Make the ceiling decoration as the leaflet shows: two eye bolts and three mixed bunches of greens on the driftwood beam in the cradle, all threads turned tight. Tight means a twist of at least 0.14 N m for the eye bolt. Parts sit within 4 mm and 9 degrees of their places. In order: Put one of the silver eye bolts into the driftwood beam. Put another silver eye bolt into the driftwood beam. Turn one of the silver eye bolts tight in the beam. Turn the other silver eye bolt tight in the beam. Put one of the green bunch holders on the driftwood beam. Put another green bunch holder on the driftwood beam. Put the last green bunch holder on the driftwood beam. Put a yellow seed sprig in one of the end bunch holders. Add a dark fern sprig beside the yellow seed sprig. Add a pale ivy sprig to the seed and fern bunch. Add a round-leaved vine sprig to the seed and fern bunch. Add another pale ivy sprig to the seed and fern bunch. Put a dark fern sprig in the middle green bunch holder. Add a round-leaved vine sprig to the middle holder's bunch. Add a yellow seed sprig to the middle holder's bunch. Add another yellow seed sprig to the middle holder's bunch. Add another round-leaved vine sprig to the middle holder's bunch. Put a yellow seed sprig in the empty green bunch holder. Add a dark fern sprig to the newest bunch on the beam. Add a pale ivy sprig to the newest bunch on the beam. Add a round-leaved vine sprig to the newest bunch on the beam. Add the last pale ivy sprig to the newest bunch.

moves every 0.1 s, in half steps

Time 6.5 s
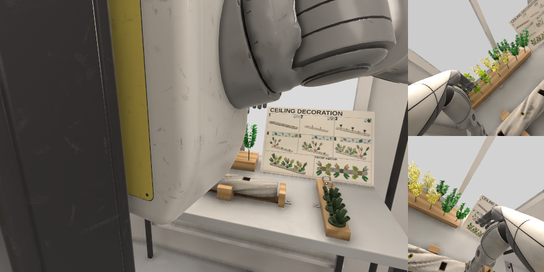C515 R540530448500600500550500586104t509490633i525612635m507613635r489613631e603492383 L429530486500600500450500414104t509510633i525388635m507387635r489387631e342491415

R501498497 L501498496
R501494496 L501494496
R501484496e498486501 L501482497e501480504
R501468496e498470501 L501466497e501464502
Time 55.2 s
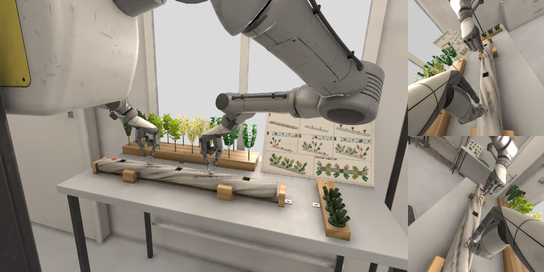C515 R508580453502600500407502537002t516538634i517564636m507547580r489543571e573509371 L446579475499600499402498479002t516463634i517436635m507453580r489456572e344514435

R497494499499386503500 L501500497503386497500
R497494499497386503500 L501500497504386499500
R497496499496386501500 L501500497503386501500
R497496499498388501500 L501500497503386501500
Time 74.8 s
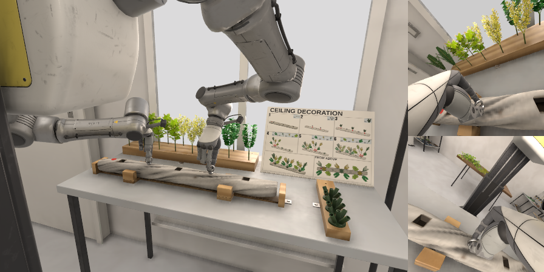C515 R508585453500600500448500415001t516538634i517564635m507547580r489543571e549505403 L447585475500600500504500400002t516463635i517436635m507453580r489456571e365538420

R499500498499606498500 L497500499500604500500e399430544
R499498496500612500500 L497496497499612498500
R501498496501614502500e567516413 L499496496499614498500
R503498497503614501500 L501496496499614498500i500501500
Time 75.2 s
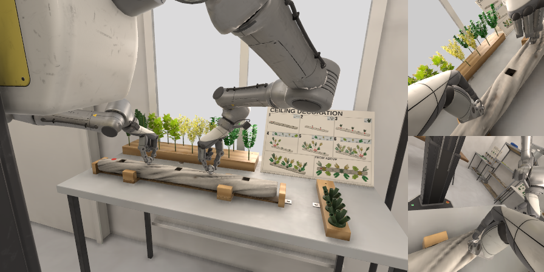C515 R508585453501600499405501469003t516536634i517564635m507547580r489543571e562508388 L446585475499600500438499421003t516463635i517435636m507453580r489456571e347522429

R503498497503610501500 L501496496499612496500e480366588
R501498497503606501500 L501496496497608497500
R499496498503592503500 L497496499497590497500i500503499
R499496498503570503500 L496494501497566499500
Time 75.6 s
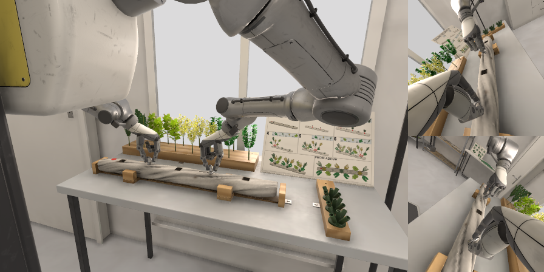C515 R508585453501600499409502541003t516537634i517564635m507547580r489543571e571512370 L447585474500600500401500485003t516463635i517434636m507453580r489456571e348494448

R499496498503554503500t500502500i499499500 L493494505500552500500e573396557
R499496498503550501500 L493494505500548500500i500504499e555448531
R497498497502552499500 L497496499498552501500e530510507
R495500498501570497500i500498500 L501496496498570501500i500503499e524564490
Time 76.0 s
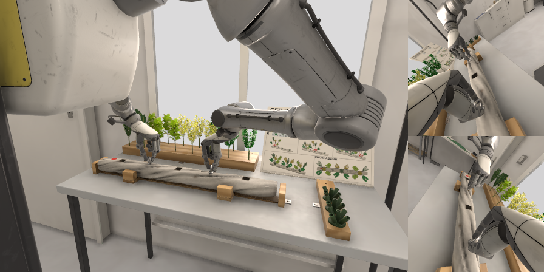C515 R508585453500600499431500573002t516537635i517564636m507547580r489543571e569521360 L446585475500600501402499521002t516463635i517436636m507453580r489456571e357482454

R496500499501590497500 L500496494498592501500t500500499
R497498499502604499500i500498500 L500496494498606501500
R499500498502610499500 L502496495498612501500
R501500497501612497500 L502496495498614501500e624514510
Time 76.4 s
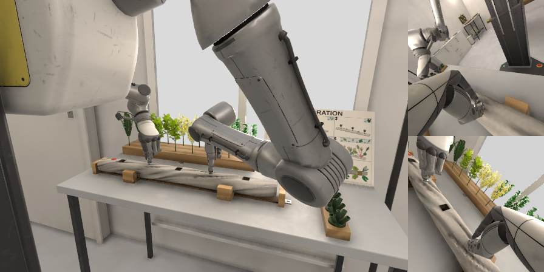C515 R508585453499600500505500600001t516537635i517563636m507547580r489543571e549542349 L446585475501600501448500585003t516463634i517437635m507453580r489456571e370493454

R499498498499612496500 L501496496499614503500
R499498498499612496500i500500499 L501496496499614503500t500499500
R497498497499610496500t500501499e369530548 L501494496499610503500e610498493
R497484497499576496500i499502500 L499480496501578502500
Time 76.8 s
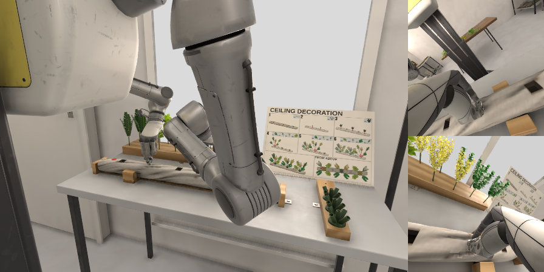C515 R508585453498600500574501567001t516538634i517562635m507547580r489543571e520554353 L447584475501600500523500597003t516464634i517437635m507453580r489456571e393493454

R497464499e474496535 L499462498501532504500t500498500
R497468499499470498500i499501500e540490505 L499466496501472502500i500502500
R497484499499420498500e596480477 L499484498500420500500i500501500
R499496496499394498500t500499500e628464466 L499498496500394500500i500499500
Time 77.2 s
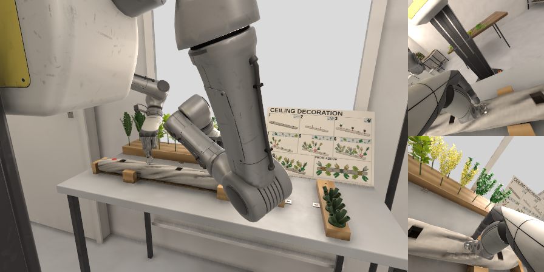C515 R508580453501600500551500586001t517538634i517563635m507547580r489543571e526553353 L446580475500600501494499600000t517462634i517438635m507453580r489456571e388490456

R499498498500388500500i500501500 L499498498498388501500t500501500i500498500
R499498498501386502500 L499498498499386498500e394496495
R499498496501386504500 L497500499499386498500
R499496496499392504500 L497498497501392497500e403478489
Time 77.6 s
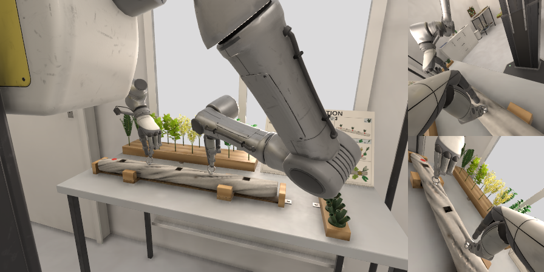C515 R508580453501600500473500596002t516537634i517564635m507547580r489543571e553539351 L446580475498600500424498565002t516463634i517437635m507453580r489456571e367488455

R501496497499400503500 L497500497501400497500
R502496499499408503500 L497498499501410496500
R502496499499422504500 L499498496501422496500
R502496499499432504500 L502498493501432496500e451528475
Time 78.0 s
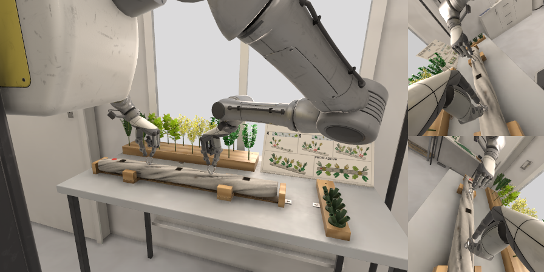C515 R508580453501600500422501563002t516537634i517564635m507547580r489543571e570518362 L446579475498600500400498509002t516463634i517436635m507453580r489456571e354482454

R499498498499434503500 L504498488501436496500e438600445
R499498498498422501500 L499500492501422497500e438642420
R497496499499406503500e479462586 L497500497501406497500
R497494499499394503500i500499500 L498500501504394499500
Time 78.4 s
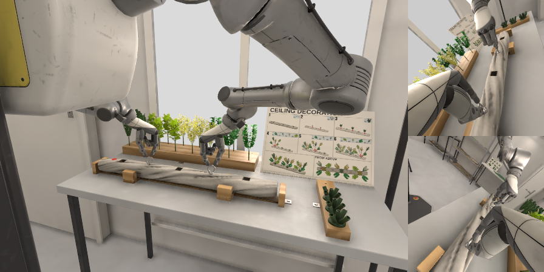C515 R508580453501600500400501509002t516537634i517564635m507547580r489543571e571507376 L446579474499600498412498452002t516463634i517436635m507453580r489456571e343505440

R497494499499390503500 L498500501504388499500
R498496501498388501500 L499500498504386499500
R497496499498386501500 L499500498504386501500e582600444
R496496499498386501500e424474597 L501500497503386501500
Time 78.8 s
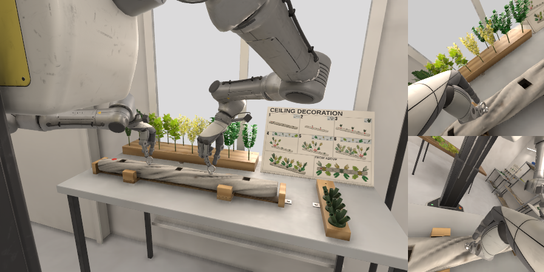C515 R508580453500600501425500434002t516537634i517563635m507547580r489543571e560504394 L446579475501600499475499403002t516463634i517436635m507453580r489456571e352529425

R496496499497388499500 L501500497503388501500
R498508501497418499500 L501514496501418504500
R497528499497462499500 L500532494501462504500
R499528496 L498530494e513506495
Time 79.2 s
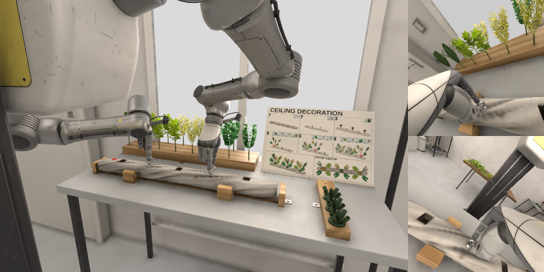C515 R508584453500600499463499407002t516537634i517563635m507547580r489543571e548502405 L446584475500600499521499402002t516463634i517436635m507453580r489456571e369540418

L499516496
R497500499
hold
L499498498500502500500
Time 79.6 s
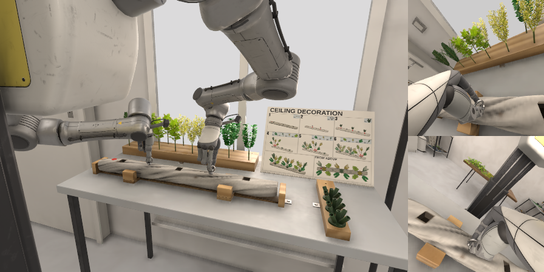C515 R508585453500600500463500407002t516537634i517563635m507547580r489543571e547503405 L446585475500600500521500402002t516463634i517436635m507453580r489456571e369540418

R499498496502532499500e516498490 L499498498500532500500
R499498496502576499500 L499498498500576500500
R501498497500604500500 L499498498500604500500e398436542
R501498496501612502500 L499496496499612498500
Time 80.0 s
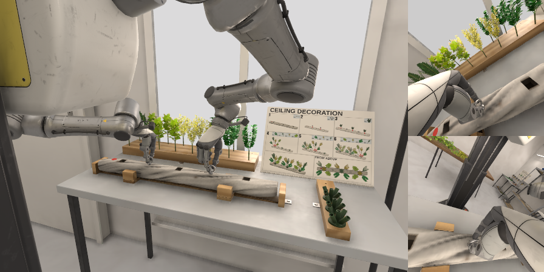C515 R508585453501600500426501432002t516537634i517563635m507547580r489543571e555504398 L447585475499600500477500403002t516463634i517436635m507453580r489456571e356533423

R501498497501614502500 L499496496499614498500e419402560
R501498497501614502500t500501500 L499496496499614496500i500501500
R503498497503612501500 L499496496497610497500
R502498495503608501500t500502500 L501496496497606497500
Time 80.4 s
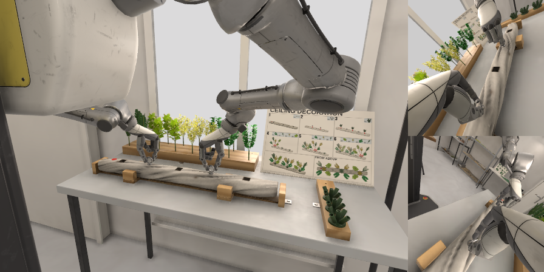C515 R508585453502600499401502516003t516536634i517564635m507547580r489543571e569507380 L447585474499600500409499459003t516463634i517435636m507453580r489456571e344511436

R501498496503594501500 L499496498497594497500i500502500
R499498496503574503500 L498494501497574499500
R499498496503560503500t500502500 L495494504498558501500i500503499e570394560
R499498496503556501500 L495494504500552500500e551454531
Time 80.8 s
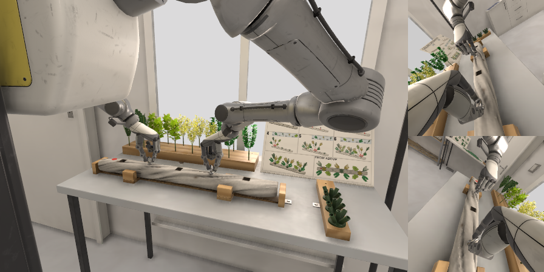C515 R508585453500600499423501563002t516537634i517564635m507547580r489543571e572514366 L446585475499600501400499509003t516463634i517436636m507453580r489456571e353485453

R495498498502564499500 L499494498500562500500i500503499e533526503
R495498498502582499500 L501496496498582501500t500499500
R495498498502598499500t500502500 L500496494496600499500i500502500
R499500498502608499500 L502496493496608499500
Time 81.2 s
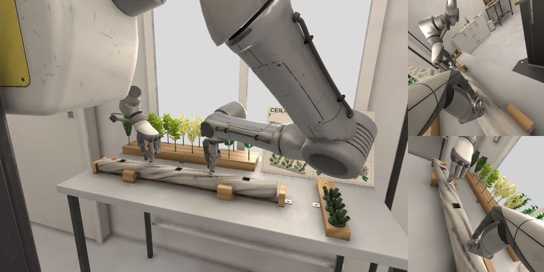C515 R508585453499600499473501596003t516536635i517564635m507547580r489543571e562531354 L446585475500600501424500565003t516464634i517436636m507453580r489456571e362491453

R499500498501612497500 L502496493498612501500
R499498498501614497500t500503499 L502496495499614503500
R499498498501614496500e358570518 L501496496499614503500t500498500e630502503
R499498498501614496500i499500501 L501496496499614503500
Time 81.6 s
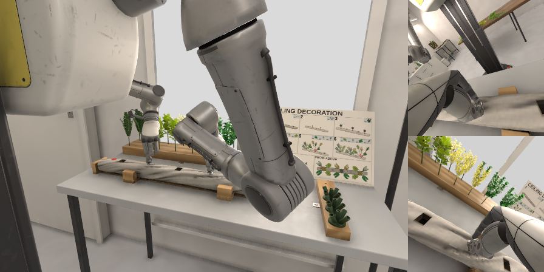C515 R508585453499600500551501586002t516537635i517563635m507547580r489543571e534550350 L446585475501600500494500600002t516463635i517437636m507453580r489456571e384494454

R499492498501602496500t500503499 L501490496501602502500
R497476497499560496500 L501472496501560502500i500501499
R497464497499508498500t501504499e495494521 L499462496501508502500i500500499e507476508
R497472499499450498500i500498499e565484492 L499472496501450502500e469484509
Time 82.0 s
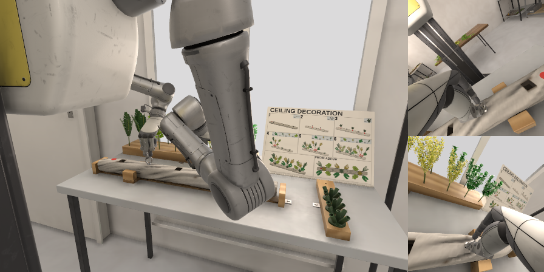C515 R508580453499600500573501568000t517539634i517564637m507547580r489543571e519554356 L446580475500600500523499597000t516462635i517438635m507453580r489456571e393491455

R501488497499408498500t500501500e611472472 L499490496501408502500i500499500e434500504
R501498497500390500500t500498500i500500499e633456468 L499498498498390501500t500501500e409506500
R501498497501388502500 L499498498499388498500i500499501
R499498496501386502500 L497498499499386498500e389498490
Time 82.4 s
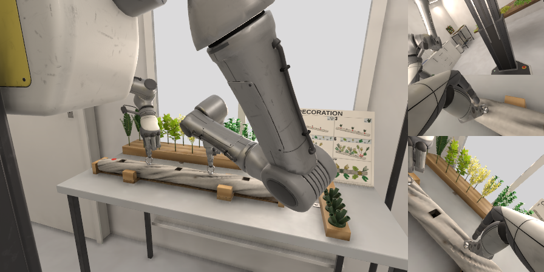C515 R508580453501600499504501600001t517538634i517563635m507547580r489543571e544545351 L447580475498600501448499586002t516462635i517437635m507453580r489456571e375491455

R499496496501390502500 L497498499499388498500
R501496497501394504500 L497498499501394497500e409480487
R504496499499400504500 L497500499503400497500
R504496499499414504500 L499498496501412496500
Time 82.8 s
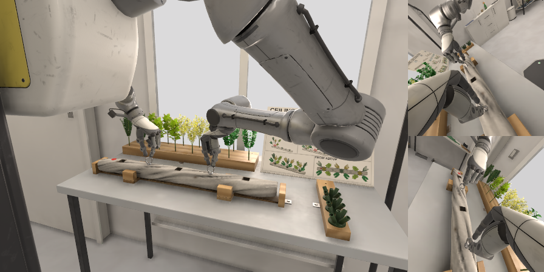C515 R508580453502600500435501576001t516538634i517563635m507547580r489543571e567525358 L446580475497600500404498527002t516463635i517436636m507453580r489456571e356486453

R502494499499426504500 L500498494500424494500e448510480
R501496497499430503500 L501498491501432496500e442566457
R502498499498422501500 L501500491501424497500e442618431
R499498498498410501500 L500498494501410497500e458648411
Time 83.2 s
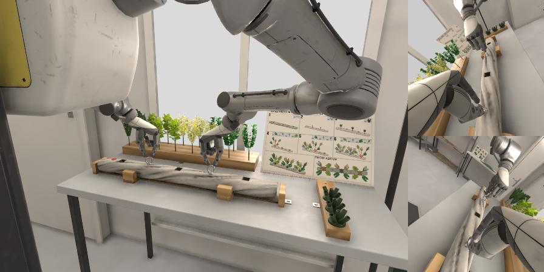C515 R508581453501600500405501531001t516538634i517564635m507547580r489543571e573509371 L447580474499600498404498474002t516463635i517436636m507453580r489456571e345496445

R497494499499400503500 L499500498504398499500
R497494499499392503500 L498500501504390499500
R498496501498388501500 L500500500504386499500
R498496501498386501500 L500498500504386501500
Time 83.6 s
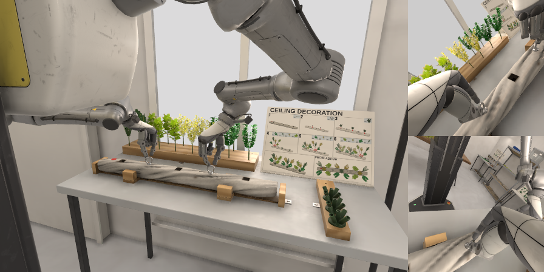C515 R508580453500600501410501456001t516538634i517564635m507547580r489543571e565504389 L447579475501600498450499413002t516463635i517436636m507453580r489456571e347525427

R497496499498386501500 L499498498503386501500
R497496499497388499500 L499500496503386501500e617572459
R497508499499408496500 L500510494503406503500
R499528498499450498500 L501530496501450504500
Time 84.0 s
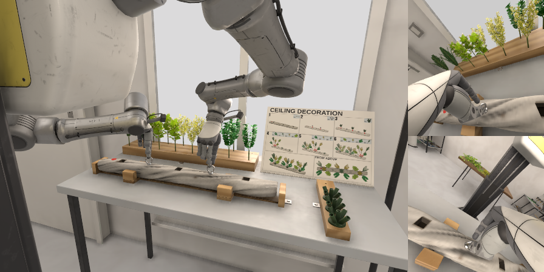C515 R508582453499600501460500408001t516538634i517564635m507547580r489543571e551502404 L446581475501600500518499402002t516463635i517437636m507453580r489456571e367540418

R499536496499484498500 L501538496501484504500
R499522496 L499524496
hold
hold
L499498498
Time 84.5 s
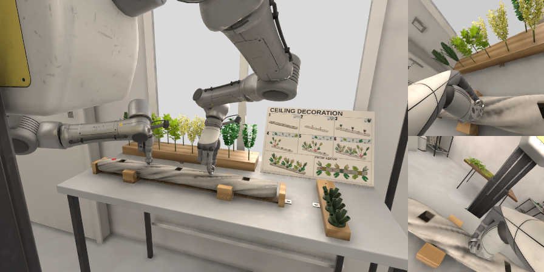C515 R508586453500600500463500407001t516538634i517564635m507547580r489543571e548504405 L446585475500600500521500402002t516463635i517437636m507453580r489456571e370542415

R499498498500506500500t500502500i500498500 L499498498500506500500t500496500i500504500
R500498500500522500500t501504500i501496500 L499498498500522500500t501494500i500506500
R499498498500534500500i501496500 L500498500500544500500i501506500e450474522
R499498496500542500500t501503500i501495500 L500498500500572500500t501495500i501506500
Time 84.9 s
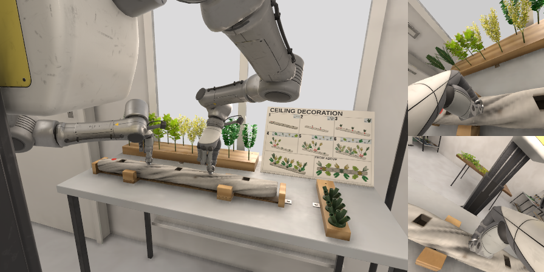C515 R508586453500600500451500413000t517540634i518560635m507547580r489543571e549505403 L447586475499600500505500400000t517458635i517441636m507453580r489456571e365540417

R499498498500544500500t500499500i500496500 L499498498499592498500t500498499i501504499
R499498498500544500500i500496500e524504479 L499498496499600498500t500494498i501508497m500500498r500500498e413428547
R499498496500544500500t500505499i500497499 L499498496499600498500t501490496i502512495m500500496r500500497
R501498497501546502500t501510498i501493497m500500497r500500497 L498498494497600499500t501489496i502512495r500500497
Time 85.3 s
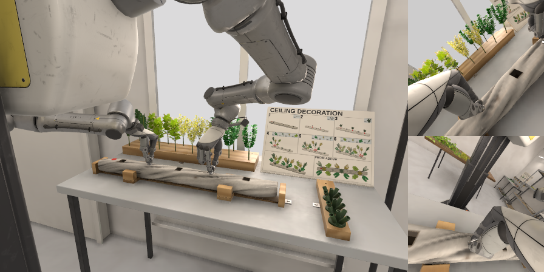C515 R508586453501600500426500433000t517539634i518557636m507547580r489543571e555506398 L447586475499600501441500419000t517457634i518442636m507453578r489456570e348526427

R501498497501542502500t501512497i501492496 L496496495497586497500t501489496i502512495m500500497r500500497
R499498498501536502500t501512496i501490496m500500496r500500497 L497496497499560496500t501489496i502512495m500500497r500500497
R499498498500532500500t501512496i502488496m500500497r500500497 L497496497499540498500t501489496i502512495m500500497r500500497e499440540
R499498498502530499500t501512496m500500497r500500497 L497498497498532501500
